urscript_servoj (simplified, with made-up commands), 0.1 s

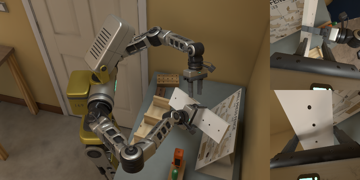R joints 115 55 -117 120 -127 32 138, 526 -126 308, 71 46 -53, -36 -41 -84, 102. L joints 114 6 -89 59 -56 81 3, 499 -81 425, 3 -46 -89, -80 -54 26, 44. Torso joints 471. Base. Camera 302 -1019 1445, -6 69 -73, 100 4 -5
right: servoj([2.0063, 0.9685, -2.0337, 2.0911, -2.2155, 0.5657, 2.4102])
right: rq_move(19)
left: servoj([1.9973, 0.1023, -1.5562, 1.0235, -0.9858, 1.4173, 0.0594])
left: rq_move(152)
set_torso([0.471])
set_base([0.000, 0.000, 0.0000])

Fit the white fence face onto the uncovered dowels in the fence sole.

right: servoj([2.0312, 1.0405, -2.0417, 2.1198, -2.3356, 0.4967, 2.3754])
right: rq_move(43)
left: servoj([1.9997, 0.1037, -1.5546, 1.0246, -0.9856, 1.4190, 0.0586])
set_torso([0.470])
set_base([0.000, 0.000, -0.0003])
